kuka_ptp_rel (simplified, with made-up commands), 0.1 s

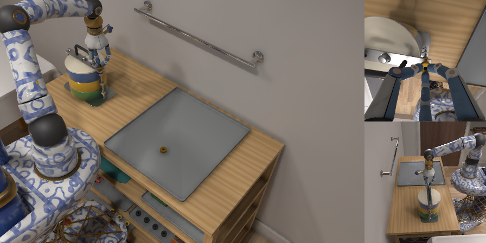R joints -74 37 -66 97 36 70 109, 464 223 210, 0 1 -100, -33 -94 -1, 11, tips 0 -14 146, 11 7 146, -11 7 146. Torso joints 464. Base. Camera -299 -773 1121, 57 41 -71, 63 -78 5

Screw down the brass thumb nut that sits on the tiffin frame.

PTP_REL {A1 -0.89, A2 1.58, A3 -2.32, A4 0.15, A5 2.00, A6 1.08, A7 10.99}
GRIP(21.1)
